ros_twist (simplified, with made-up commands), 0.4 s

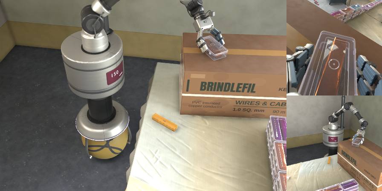R 590 288 343, 72 -40 -57, -49 -87 0, 91. Camera 1071 -1025 1247, -42 60 -68, 82 57 -1

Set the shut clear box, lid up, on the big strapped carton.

twist: {linear: {x: 0.000, y: 0.000, z: 0.000}, angular: {x: 0.00, y: 0.00, z: 0.00}}
gripper: {position: 0.110}
